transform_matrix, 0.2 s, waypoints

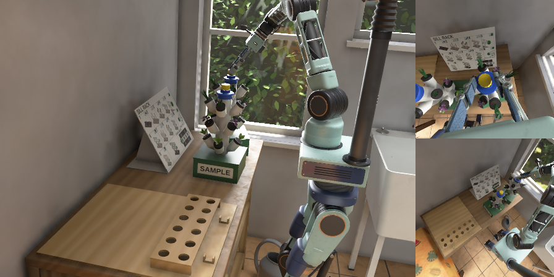R 440 -418 399, 57 10 -82, 18 -98 0, 48. Base. Camera 128 1473 790, 20 -91 -36, -97 -23 5
matrix: 0.804 0.182 0.566 0.440 0.150 -0.983 0.104 -0.418 0.575 0.001 -0.818 0.399; gripper: 0.048
base: 0.000 0.000 0.000

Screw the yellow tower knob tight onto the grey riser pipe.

matrix: 0.805 0.182 0.565 0.440 0.151 -0.983 0.101 -0.418 0.574 0.004 -0.819 0.399; gripper: 0.050
